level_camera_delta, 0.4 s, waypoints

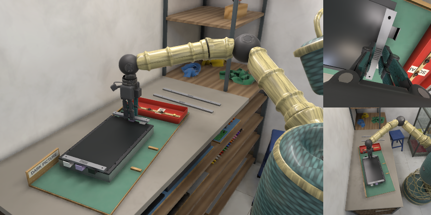R -128 655 1207, 0 100 -1, 40 1 91, 19. Camera 741, 1 46 89, 100 -1 0

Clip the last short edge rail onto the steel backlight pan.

R500512501500500500481
